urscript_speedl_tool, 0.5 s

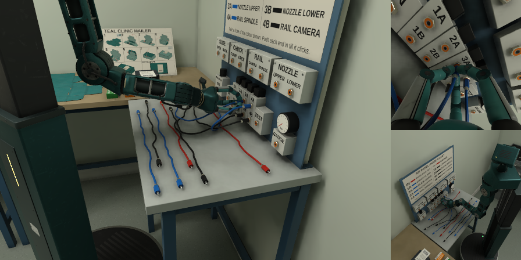R 160 339 894, 95 14 27, 31 -49 -81, 7, tips 0 -11 152, 9 5 152, -12 7 152. Base. Camera 444, 1 46 89, 100 -2 0

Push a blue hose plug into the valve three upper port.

speedl(in_tool([0.010, 0.002, 0.029, -0.06, -0.16, 0.02]), a=5)
rq_move(195)
set_thumb([0.000, 0.015, -0.015])
set_index([-0.016, -0.009, -0.024])
set_middle([0.016, -0.009, -0.024])
set_base([0.000, 0.000, 0.000])
